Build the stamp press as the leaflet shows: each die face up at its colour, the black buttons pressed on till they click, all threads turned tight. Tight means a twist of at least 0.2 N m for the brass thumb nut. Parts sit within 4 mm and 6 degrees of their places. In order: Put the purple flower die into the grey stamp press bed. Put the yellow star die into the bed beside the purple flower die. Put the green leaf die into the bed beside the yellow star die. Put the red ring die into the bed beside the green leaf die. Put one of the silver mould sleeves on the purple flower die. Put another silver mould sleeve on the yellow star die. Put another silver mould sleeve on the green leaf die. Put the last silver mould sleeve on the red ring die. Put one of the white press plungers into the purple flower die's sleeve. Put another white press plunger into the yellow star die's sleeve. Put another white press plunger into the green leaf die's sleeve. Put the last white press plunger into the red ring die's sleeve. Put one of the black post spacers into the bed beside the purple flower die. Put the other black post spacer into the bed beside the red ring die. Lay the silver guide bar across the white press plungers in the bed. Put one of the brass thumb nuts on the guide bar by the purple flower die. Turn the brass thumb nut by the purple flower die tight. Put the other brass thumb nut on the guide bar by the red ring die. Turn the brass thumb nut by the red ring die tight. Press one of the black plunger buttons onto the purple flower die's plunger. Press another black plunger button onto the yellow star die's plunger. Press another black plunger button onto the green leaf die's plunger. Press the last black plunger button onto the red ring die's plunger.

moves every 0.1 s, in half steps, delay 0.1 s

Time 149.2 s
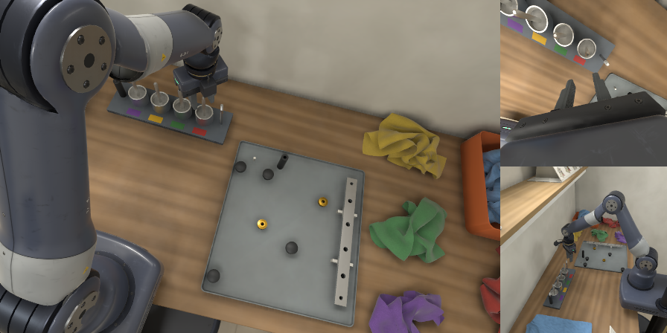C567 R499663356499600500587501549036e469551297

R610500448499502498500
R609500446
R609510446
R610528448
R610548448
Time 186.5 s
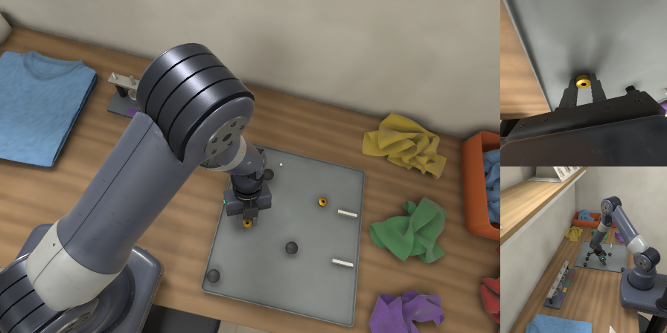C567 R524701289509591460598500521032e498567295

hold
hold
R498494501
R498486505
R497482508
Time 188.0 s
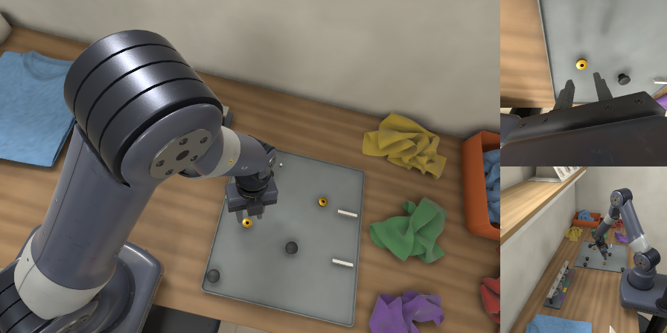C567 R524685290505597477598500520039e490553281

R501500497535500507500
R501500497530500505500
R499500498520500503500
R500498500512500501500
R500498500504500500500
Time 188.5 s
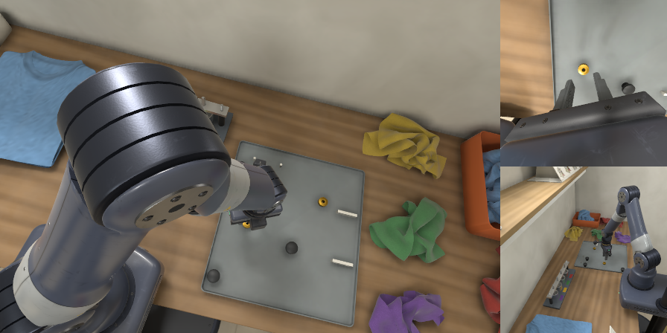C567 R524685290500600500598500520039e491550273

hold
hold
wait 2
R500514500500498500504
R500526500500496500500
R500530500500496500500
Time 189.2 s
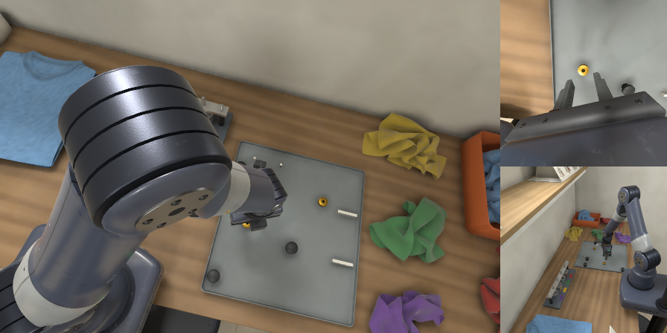C567 R524688290500600500598500521043e493552274

R499528498500496500500
R499516498
hold
hold
hold
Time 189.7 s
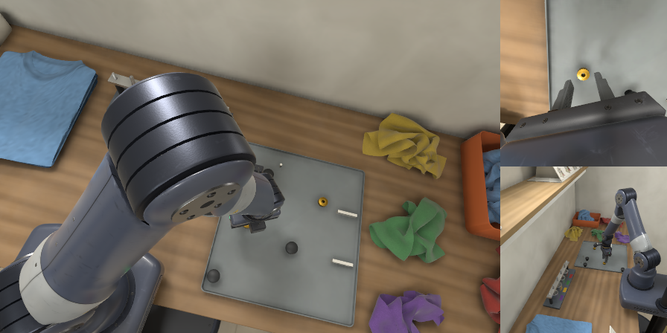C567 R524692290500600500597500523043e496555276

R498500501
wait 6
R499508498
R499516498
R500528500
R500538500
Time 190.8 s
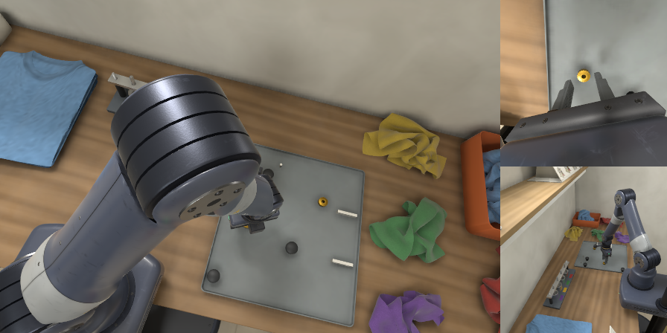C567 R524695290500600500597500523043e497556276

R500534500
R500520500
R497508499
R497502499
hold
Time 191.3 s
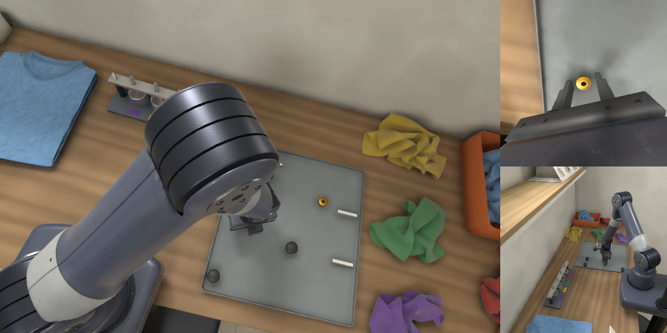C567 R524701290500600500597500523043e502561279

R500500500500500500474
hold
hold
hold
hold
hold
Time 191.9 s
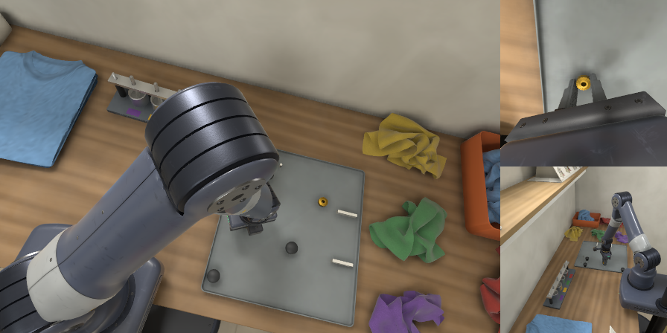C567 R524701290500600500597500523026e502562279

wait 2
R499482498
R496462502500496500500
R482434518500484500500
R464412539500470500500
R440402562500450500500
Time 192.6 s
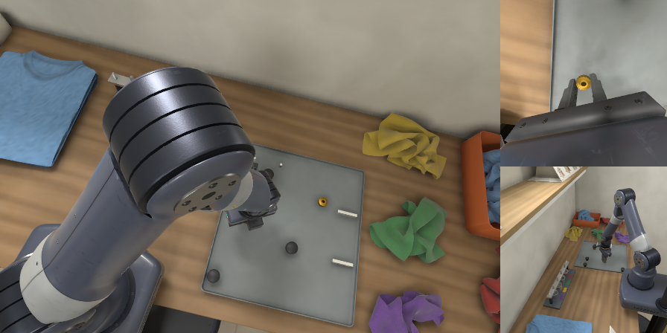C567 R520688294500600500594500535027e491552277

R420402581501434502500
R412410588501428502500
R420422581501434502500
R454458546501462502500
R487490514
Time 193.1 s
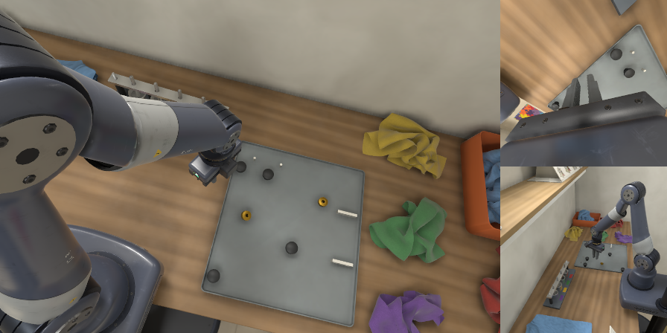C567 R501667314501600500562500579017e467540275

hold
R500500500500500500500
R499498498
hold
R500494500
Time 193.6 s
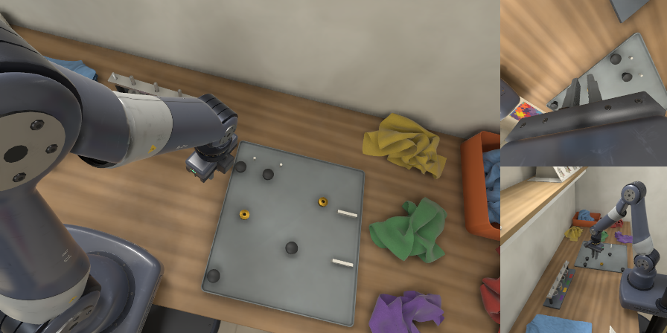C567 R501667314501600500561500579017e467540275

R500484500
R508488494
R525516478
R546546463500500500526
R571564446
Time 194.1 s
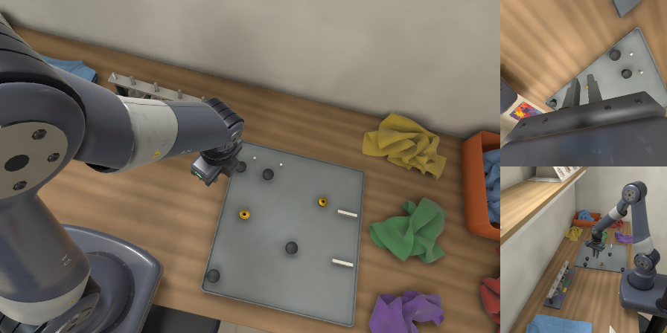C567 R506670310500600500561500579019e471542276

R583572437
R573576445
R551570460
R524552481
R505532493
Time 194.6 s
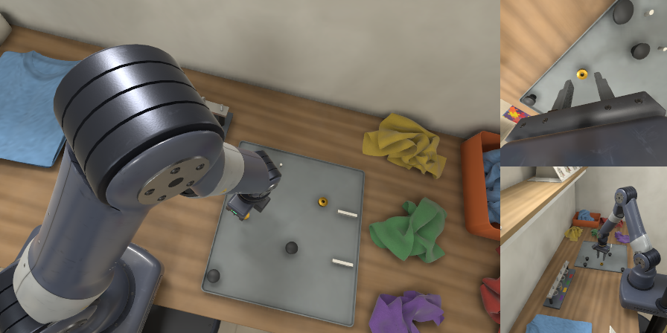C567 R522688298500600500561500579043e492553279

R501514497
hold
hold
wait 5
R497500495
R497502490
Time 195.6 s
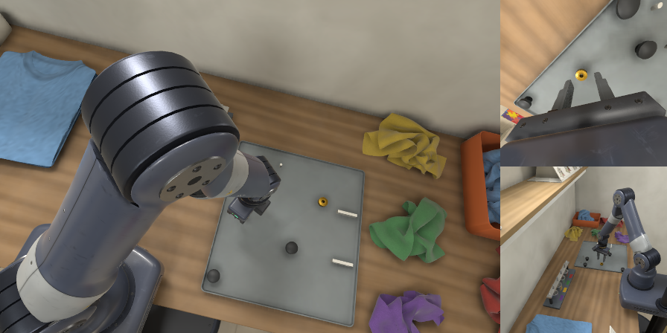C567 R522690297500600500561500579043e493554279

R499514489
R499528494
R499540498
R499542498
R500534500
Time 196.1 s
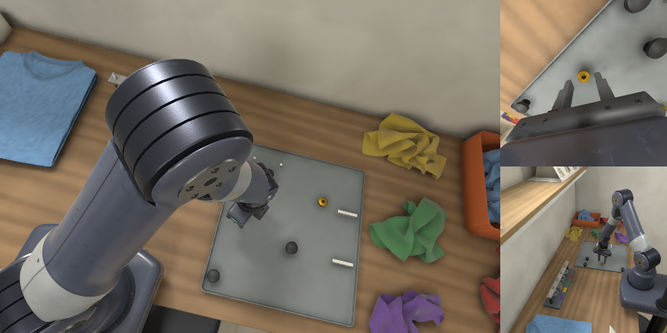C567 R522696296500600500561500579043e497558281

R500524500
hold
R497502499
hold
R500500500501500502474
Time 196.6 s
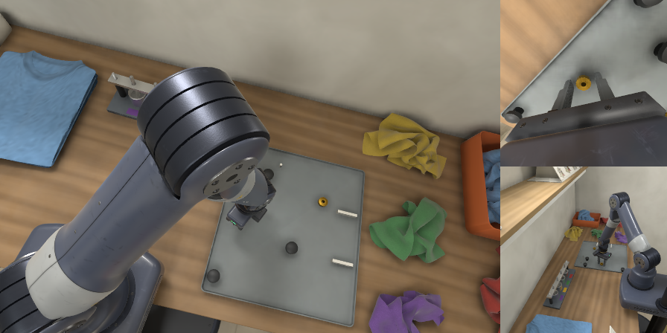C567 R522701296500600500561500579043e500562283

hold
hold
R499498498
hold
hold
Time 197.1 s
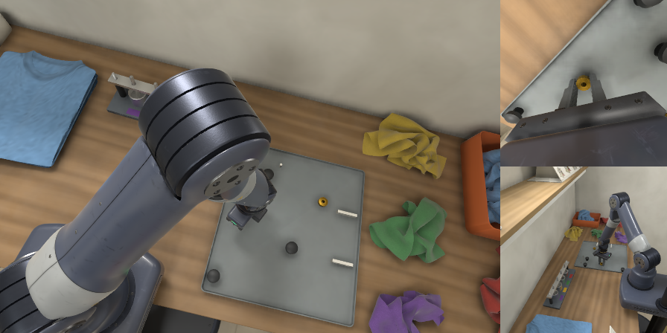C567 R522702296499600500561500579026e501562283

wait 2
R500488500500500500504
R500474500
R497456499
R497442499
R499434498
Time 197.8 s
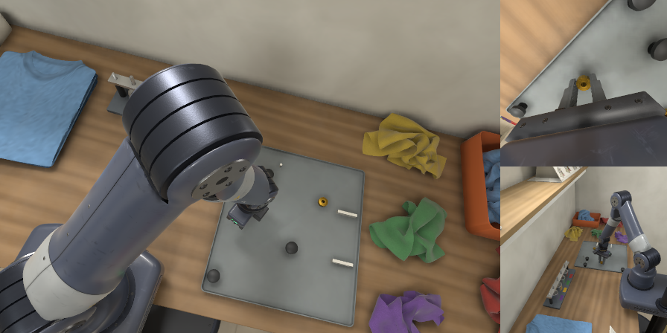C567 R522694296500600500561500579026e495555279

R499438498
R500452500
R500468500
R500484500
hold
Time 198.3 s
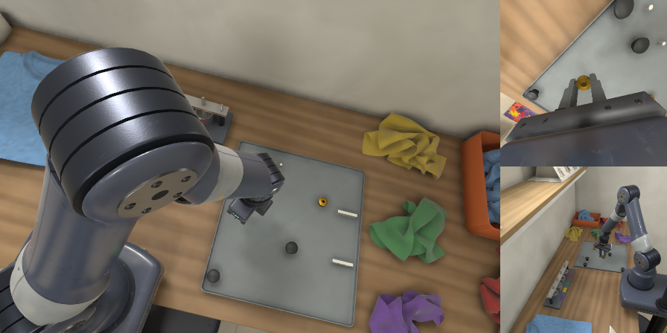C567 R522681296500600500561500579026e487549275

hold
R500484500
R496466502500498500500
R483440515502488499500
R465426533500478500500
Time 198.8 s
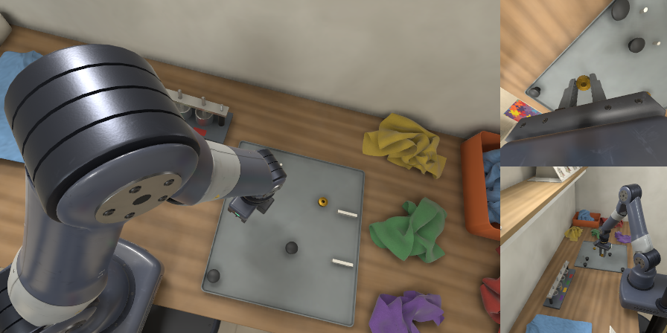C567 R521676296499600500560500580026e481545272

R442440554500464500500
R424466575500450500500
R415488584500446500500
R414498587501446502500
R414500587501444502500
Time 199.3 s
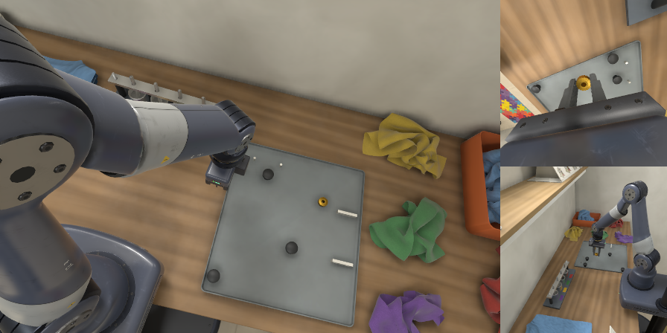C567 R503665315501600500523500597026e467541276

R416500586501444502500
R415500584503444501500
R413500585503444501500
R414500587501444502500
R414500587501444502500
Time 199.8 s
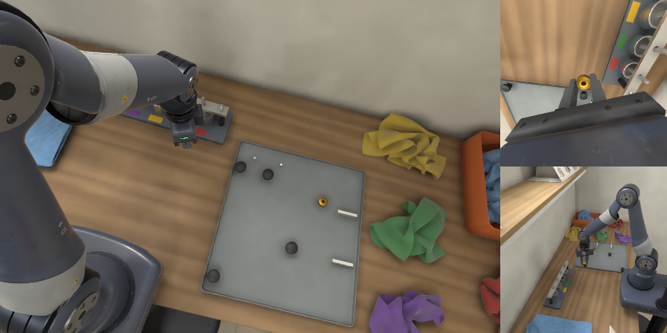C567 R482665336501600500475500597026e459542285

R414500587501444502500
R414500587501444502500
R414500587501444502500
R414500587501444502500
R412500588501442502500
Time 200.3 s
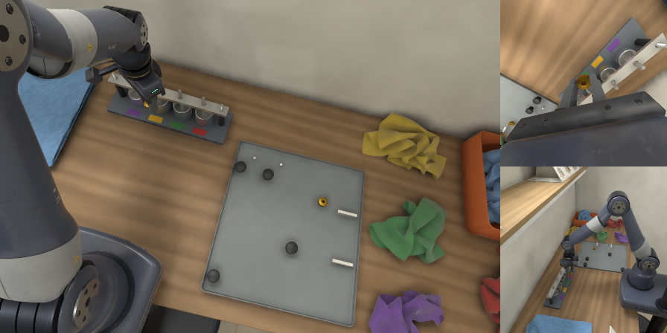C567 R456665362500600500425501566026e448550301

R412500588501442502500
R415500584503444501500
R423500578503450501500
R447500554501466502500
R471500531501480502500
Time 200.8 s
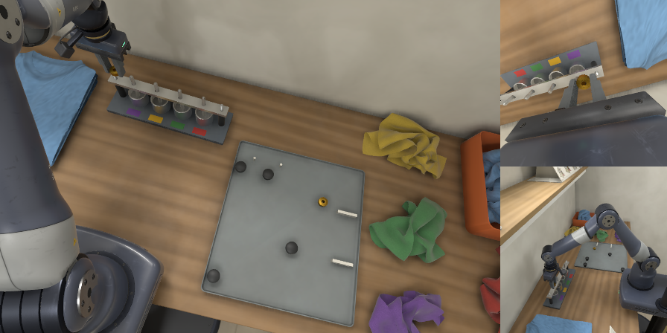C567 R433665385500600500402500522026e438561314

R489498510
R498498501500498500500
hold
hold
hold
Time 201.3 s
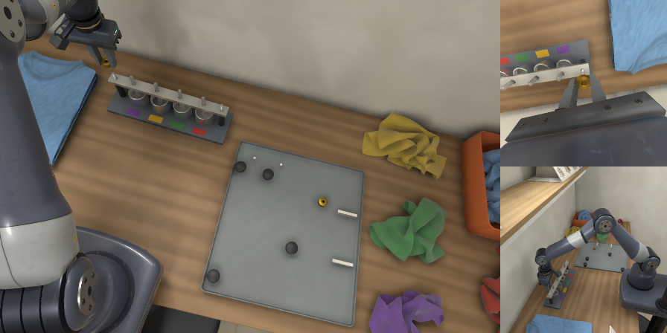C567 R430665387500600500401500516026e437563315

hold
R503496496
R504496494
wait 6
R504504498
R504512500
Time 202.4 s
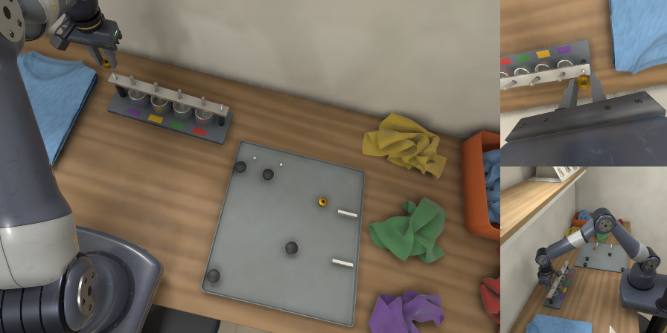C567 R431666387500600500401500516026e437562315

R503520501
R502524499
R501526497
R501526497
R501524497
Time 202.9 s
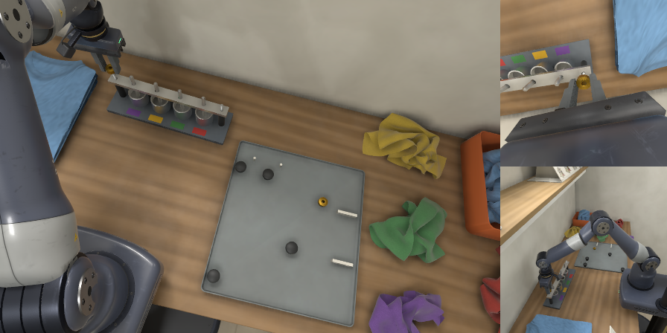C567 R431673387500600500401500516026e437566318

R501524497
R501520497
R501514497
R503508496
hold
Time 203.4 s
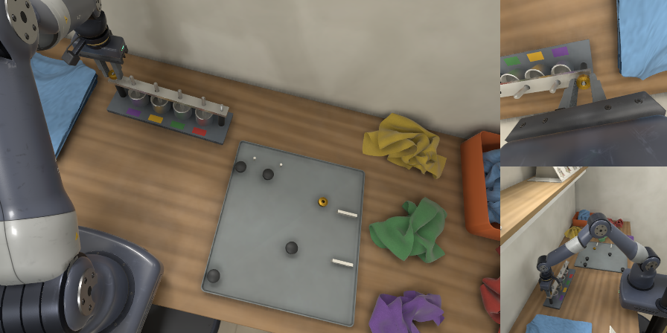C567 R431677387500600500401500516026e437568320

hold
R501504497502524499500
R501504497500552500500
R501504497500582500500
R501504497500606500500
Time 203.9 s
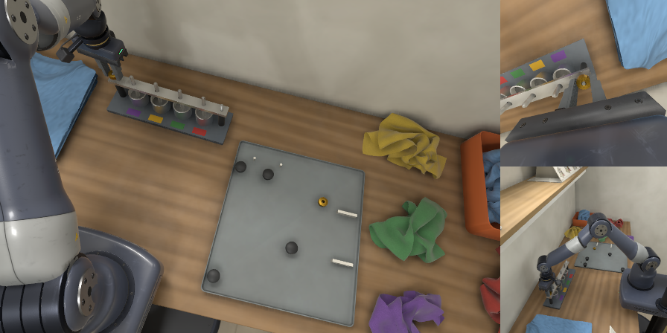C567 R431677387500600500413500550026e437568320

R502504499500618500500
R502504499500620500500
R502504499500618500500
R502504499500618500500
R503504501500618500500
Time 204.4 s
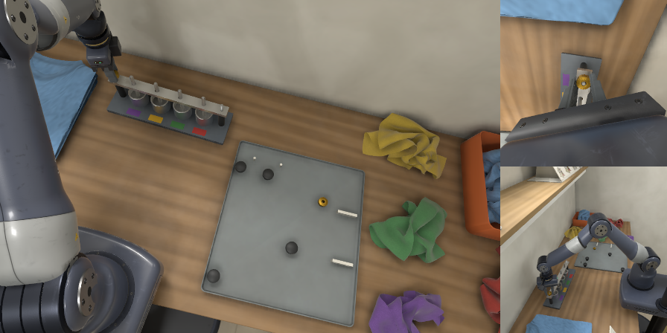C567 R431677388500600500506500600026e437568320

R503504501500618500500
R503504501500618500500
R504504500500620500500
R504504500500618500500
R504504500500618500500
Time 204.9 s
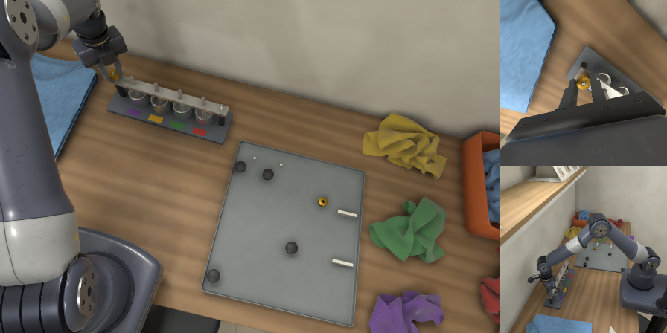C567 R431677388501600500592499539026e437568320

R504504500500618500500
R506504499500618500500
R506504499500618500500
R506504499500618500500
R505504497500618500500
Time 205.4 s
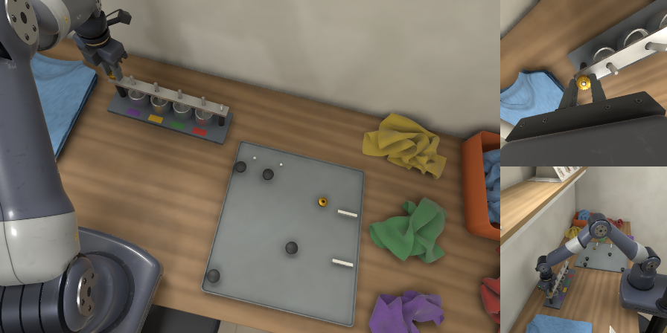C567 R431677388500600500576500435026e437568320

R505504497500620500500
R505504497500618500500
R505504497500618500500
R504504495500618500500
R504504495500618500500
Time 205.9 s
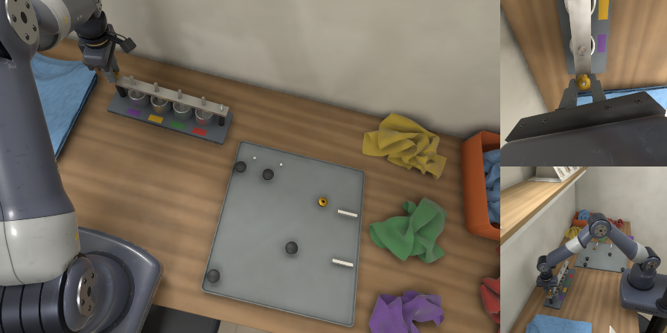C567 R431677387500600500475500403026e437568320

R504504495500618500500
R503504496500614500500
R503504496500596500500
R503504496500568500500
R503504496500536500500
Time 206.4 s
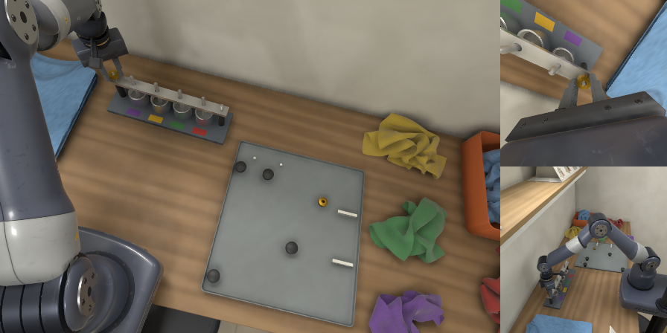C567 R431677387500600500408500461026e437568320

hold
hold
R503504496500500500510
R503504496500500500508
hold
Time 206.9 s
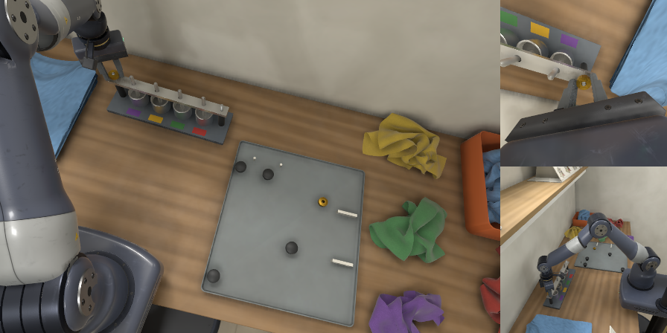C567 R431678387500600500406500466033e437568320

hold
R501498497500498500500
R501498497500476500500
R501498497500450500500
R501498497500420500500
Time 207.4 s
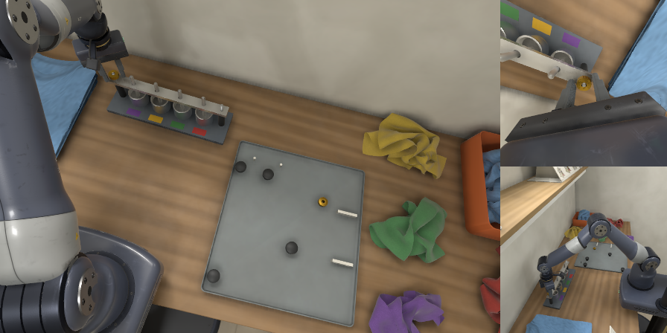C567 R431678387500600500414500449034e437568320

R502498499501396502500
R502498499501386502500
R503498496500382500500
R501498497500384500500
R501498497500384500500
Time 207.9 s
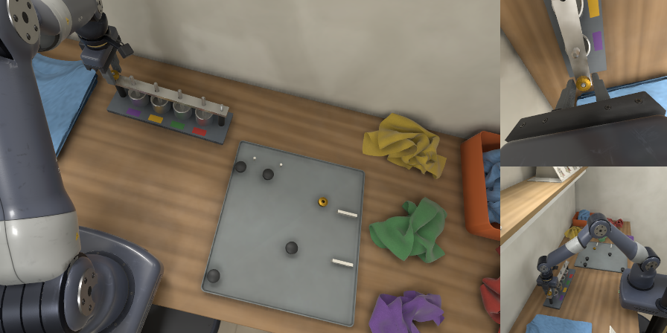C567 R431678387500600500502500400034e437568320

R501498497502384499500
R501498497502384499500
R502498499500384500500
R502498499500384500500
R501498497500384500500
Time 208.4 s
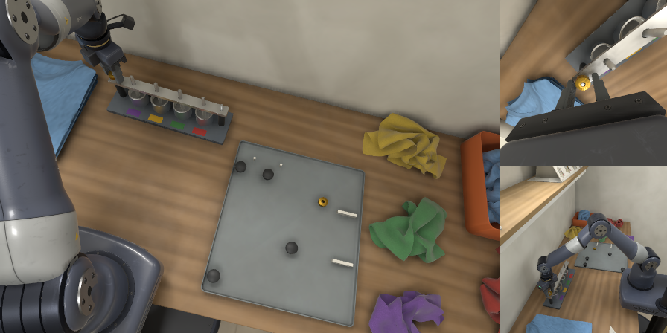C567 R431678387501600500585500447034e437568320

R501498497500384500500
R501498497500384500500
R501498497500384500500
R501498497500382500500
R502498499500382500500
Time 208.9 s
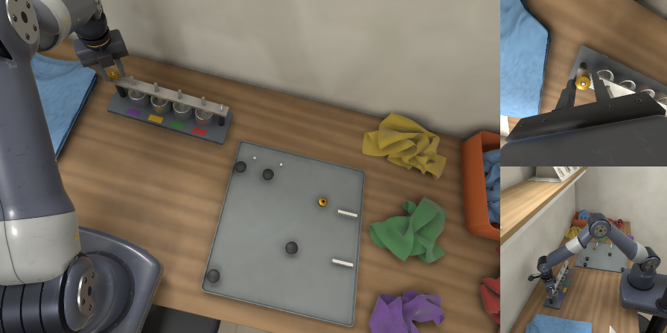C567 R431678387500600500585500552034e437568320

R502498499500384500500
R501498497500384500500
R501498497501384502500
R501498497501382502500
R502498499502384499500
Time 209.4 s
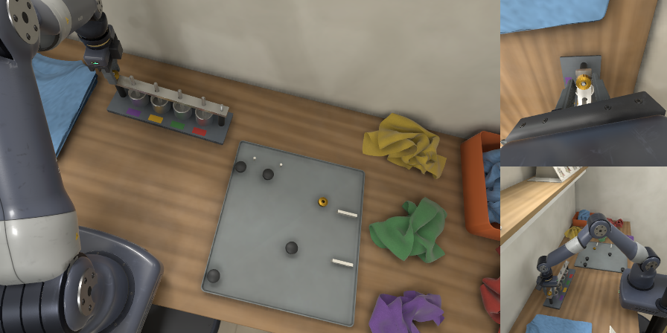C567 R431678387500600500491500600034e437568320

R502498499502384499500
R501498497500382500500
R501498497500388500500
R501498497503410501500
R501498497501436502484
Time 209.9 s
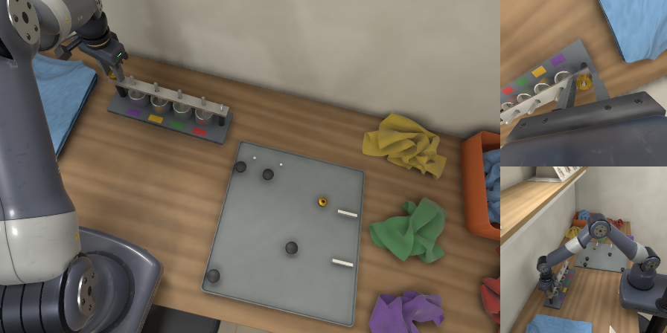C567 R431678388500600500406500534034e437568320

R501498497500464500500
R502498499
hold
R504498498500504500500
R504498498500526500500
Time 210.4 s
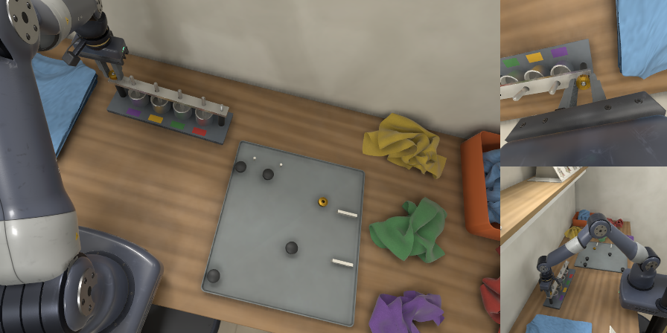C567 R431678388500600500402500519025e437568320

R504498498500552500490
R504498498500582500500
R504498498500604500500
R504498498500616500500
R504498498500618500500
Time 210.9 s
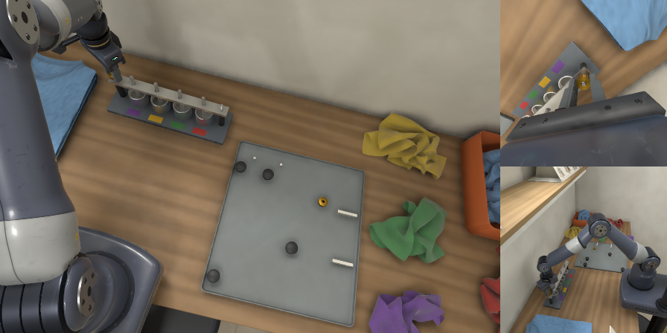C567 R431678388500600500444499583025e437568320

R504498498500618500500
R504498498500618500500
R504498498498618501500
R504498498498618501500
R504498498498620501500
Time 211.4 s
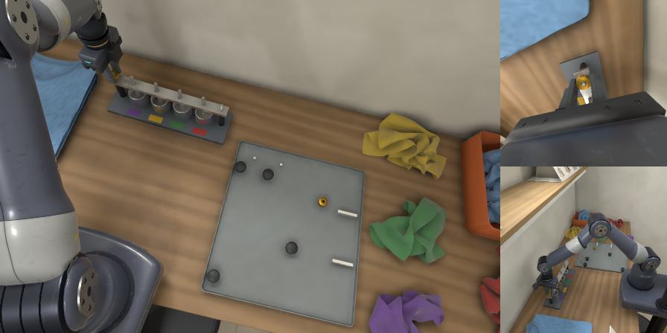C567 R431678387500600501540499592025e437568320

R504498498500618500500
R504498498498618501500
R504498498498616501500
R504498498500620500500
R504498498500618500500
